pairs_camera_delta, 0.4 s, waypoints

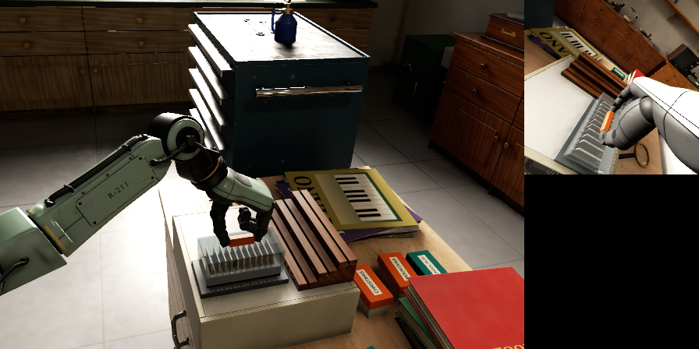R -38 117 885, -7 86 51, 95 -10 29, 28, tips 20 23 149, 20 87 150, 8 54 76, -13 52 67. Base. Camera 771, 7 -86 -51

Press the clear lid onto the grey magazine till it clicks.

position x=-1 y=+7 z=+3 rotation rx=+0.1 ry=+0.1 rz=-0.1 grip=-15 thumb thumb_x=+1 thumb_y=+13 thumb_z=-2 index index_x=+1 index_y=-12 index_z=-2 middle middle_x=+0 middle_y=-1 middle_z=+1 ring ring_x=+0 ring_y=-1 ring_z=+1 | base forward=+0 left=+0 turn_left=+0.0
